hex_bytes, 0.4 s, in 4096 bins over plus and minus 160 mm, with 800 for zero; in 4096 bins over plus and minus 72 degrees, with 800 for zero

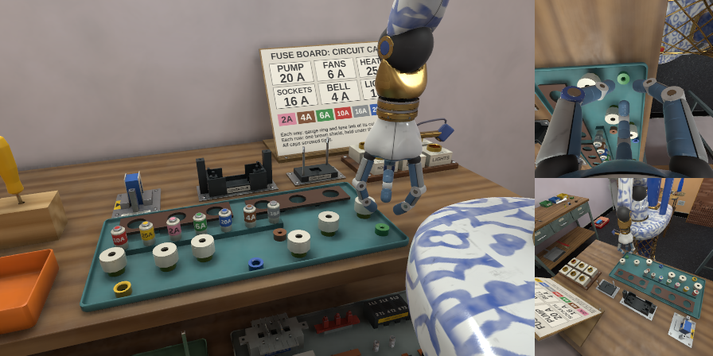R 192 303 532, 0 100 -1, -32 -1 -95, 31, tips 0 -23 147, 20 11 146, -21 12 147. Base. Camera 371, -2 43 90, 100 4 0

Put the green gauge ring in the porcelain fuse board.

801802818800800800C83800800800800800800800800800800800800
